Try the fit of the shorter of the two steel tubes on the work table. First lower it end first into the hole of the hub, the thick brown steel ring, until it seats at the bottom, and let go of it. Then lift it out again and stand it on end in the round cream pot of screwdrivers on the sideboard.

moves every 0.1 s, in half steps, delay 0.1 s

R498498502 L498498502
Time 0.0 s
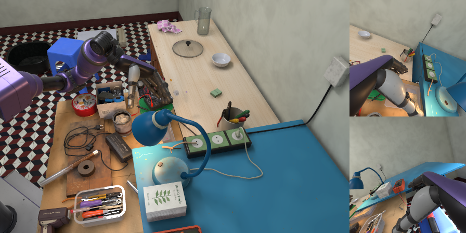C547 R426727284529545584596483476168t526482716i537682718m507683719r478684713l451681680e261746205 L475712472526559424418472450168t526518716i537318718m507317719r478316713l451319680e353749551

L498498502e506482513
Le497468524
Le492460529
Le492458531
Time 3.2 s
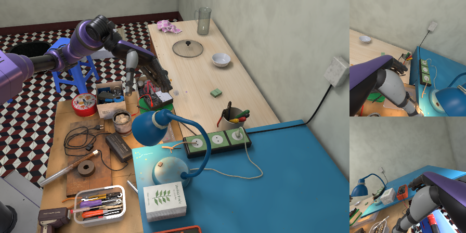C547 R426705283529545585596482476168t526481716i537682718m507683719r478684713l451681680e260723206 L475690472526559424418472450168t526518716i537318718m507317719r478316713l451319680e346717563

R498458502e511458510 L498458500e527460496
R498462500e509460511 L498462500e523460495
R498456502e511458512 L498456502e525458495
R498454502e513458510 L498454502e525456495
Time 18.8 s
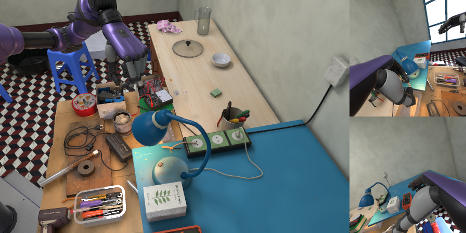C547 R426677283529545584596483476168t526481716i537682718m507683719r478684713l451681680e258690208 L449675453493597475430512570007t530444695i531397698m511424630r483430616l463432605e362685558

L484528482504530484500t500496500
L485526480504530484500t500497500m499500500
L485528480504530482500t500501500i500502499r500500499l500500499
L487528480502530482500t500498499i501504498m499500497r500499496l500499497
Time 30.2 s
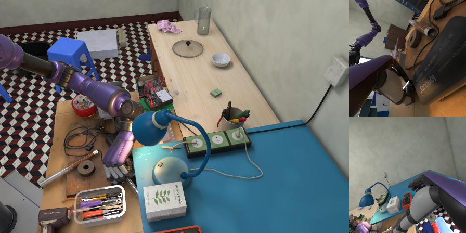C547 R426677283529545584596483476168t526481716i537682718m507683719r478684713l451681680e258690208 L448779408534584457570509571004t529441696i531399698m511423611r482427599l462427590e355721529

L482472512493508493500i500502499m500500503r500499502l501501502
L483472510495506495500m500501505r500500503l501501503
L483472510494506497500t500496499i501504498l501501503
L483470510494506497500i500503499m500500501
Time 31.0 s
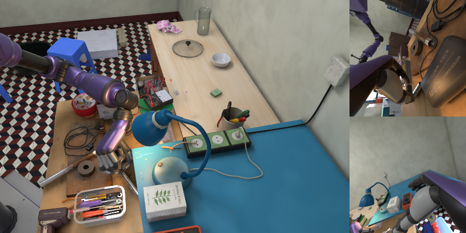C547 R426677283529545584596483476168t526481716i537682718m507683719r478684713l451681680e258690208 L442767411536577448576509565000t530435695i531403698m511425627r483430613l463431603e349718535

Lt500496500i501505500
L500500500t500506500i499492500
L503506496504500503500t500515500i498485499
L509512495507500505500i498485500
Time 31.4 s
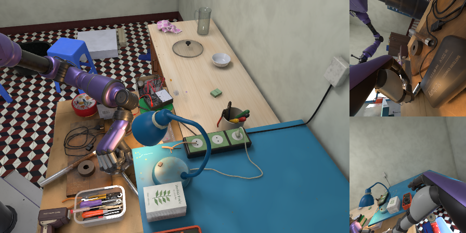C547 R426677283529545584596483476168t526481716i537682718m507683719r478684713l451681680e258690208 L443768411535578448576509565003t530440696i531397698m511424630r483430616l463431605e350718535

L513514494509500505500i499491500
L513512494507498505500i499496500
L509514493507498505500
L511514493507500505500
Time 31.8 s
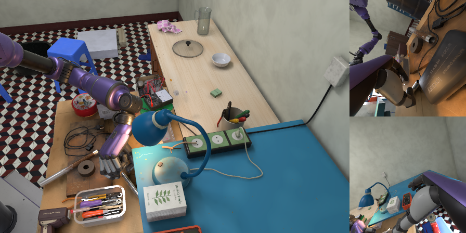C547 R426677283529545584596483476168t526481716i537682718m507683719r478684713l451681680e258690208 L446772409532583454575508566016t529448696i530388698m511424630r483430616l463431605e357718532

R498498502 L511516493505500505500
L509516495503500504500
L506516497504498503500
L504518497
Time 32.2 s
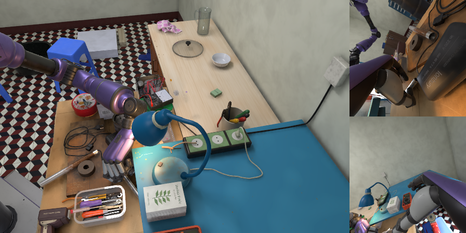C547 R426677283529545584596483476168t526481716i537682718m507683719r478684713l451681680e258690208 L448777408528586458575508566016t530448696i529388698m511424630r483430616l463431605e363718529

L501516496
L498514498500500500500
L498512500
L500510500
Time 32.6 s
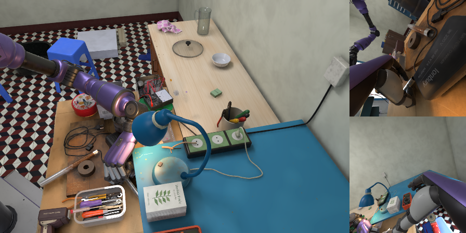C547 R426677283529545584596483476168t526481716i537682718m507683719r478684713l451681680e258690208 L449780407528587458575508566016t530448696i529388698m511424630r483430616l463431605e363719527

hold
hold
Lt500497501i500501500
Lt500494500i500505500
Lt500494500
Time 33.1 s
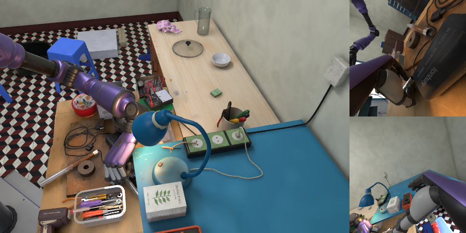C547 R426677283529545584596483476168t526481716i537682718m507683719r478684713l451681680e258690208 L449781407528587459575507566014t529446695i530388698m511424630r483430616l463431605e363719527

Lt501497500i501505500
Li501505500
Li501505500
Lt500499501i500505500
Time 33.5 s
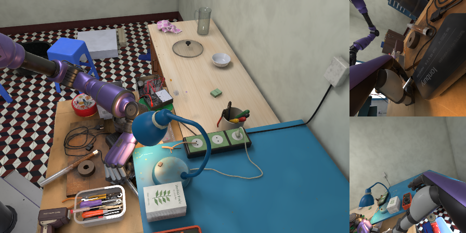C547 R426677283529545584596483476168t526481716i537682718m507683719r478684713l451681680e258690208 L449781407528587458575508566006t529442695i531394698m511424629r483430616l463431605e363719527

Lt500497501i500505500
Lt501501501i500500499
Lt502498499i501504498m500500499r500500498l501500499
L498502500t502492496i502510495m500500495r500500495l501500495
Lt502486495i502515493m500501494r500500495
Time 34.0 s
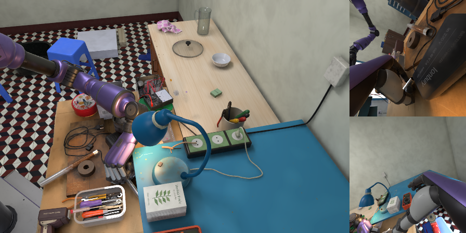C547 R426677283529545584596483476168t526481716i537682718m507683719r478684713l451681680e258690208 L449781407528587458575508566004t529441695i531397698m511424629r483430615l463431604e363719527

Lm500500494r500500495l501499496
Lt502486495i502514494m500500494r500499495l501499496
Lm500500494r500499495l501499496
Lm500500495r500499495l501499496
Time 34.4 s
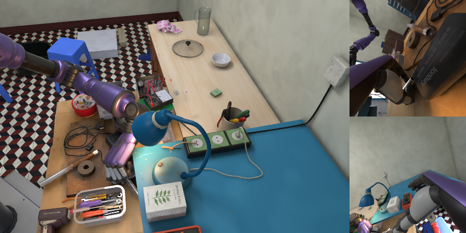C547 R426677283529545584596483476168t526481716i537682718m507683719r478684713l451681680e258690208 L449781407528587458575508566002t529440695i531399697m512424620r483429608l463430597e363719527

Lm500500495r499499495l500499496
Lm500500495r499499495l500499496
Lm500499495r499499495l500499496
hold
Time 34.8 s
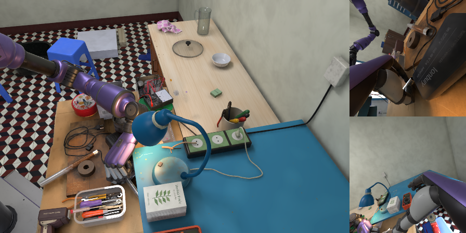C547 R426677283529545584596483476168t526481716i537682718m507683719r478684713l451681680e258690208 L449781407528587458575508566002t529440695i531399697m512424613r483429601l462429592e363719527

Lm500498498r500498498l500498498
hold
Lm500498499r500497499l500499499
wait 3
Lt502491497i502509496
Lt500498499i500502499
Lt500501500i500499500
Lt500502500i500498500
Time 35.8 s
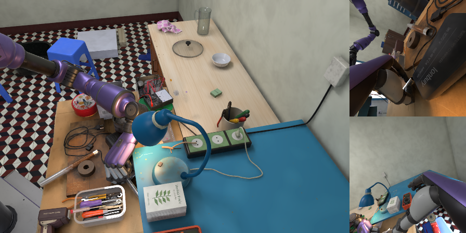C547 R426677283529545584596483476168t526481716i537682718m507683719r478684713l451681680e258690208 L449781407528587458575508566006t528441695i531398698m512421610r483425598l461427589e363719527

Lt500503500i499497500
Lt500503500
Li500498500
Lt501502501
Lt501502501
Lt501502501r501500500l499500500
L498500502500500498500
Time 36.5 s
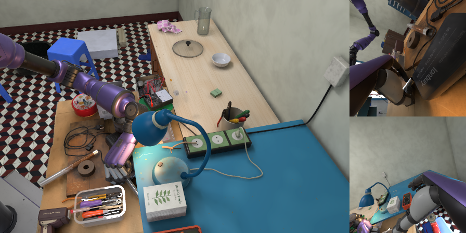C547 R426677283529545584596483476168t526481716i537682718m507683719r478684713l451681680e258690208 L449781407528587458575508566010t528444695i531394697m512421610r483425598l461427589e363719527

L498502502503500496500
L498502502503500496500
L498502502503500496500t501502501
L500504502503500496500r499500500l501500500
